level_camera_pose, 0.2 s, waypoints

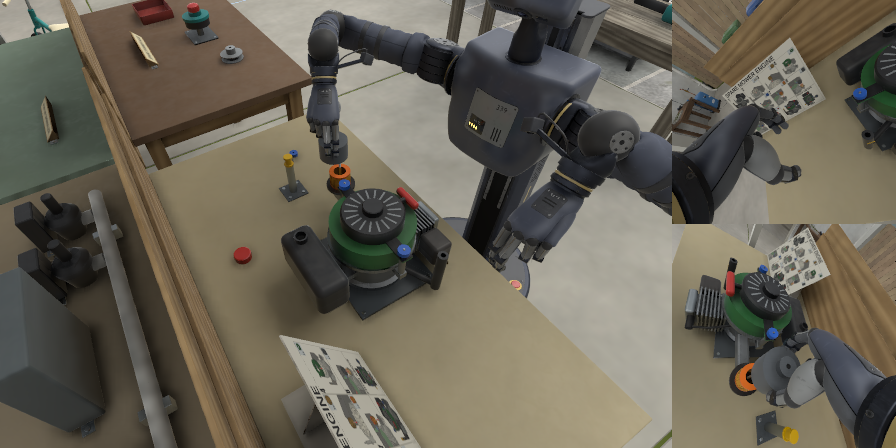R -37 634 809, 0 100 0, -3 0 -100, 68, tips 15 6 125, 24 89 126, 6 89 125, -10 43 56, -22 42 51. L 278 567 411, 0 100 0, 79 0 61, 63, tips 15 -8 124, 24 -85 125, 6 -85 125, -10 -40 66, -21 -39 60. Base. Camera 1639, -3 76 65, 100 4 0
R491658452500600500497500400068t500500500i500500500m500500500r500500500l500500500 L569642353500600500579500561063t500500500i500500500m500500500r500500500l500500500 B500500500

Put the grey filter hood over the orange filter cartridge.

R494664452501600500501500400053t500516499i499492500m500493499l501499501 Lm500499500
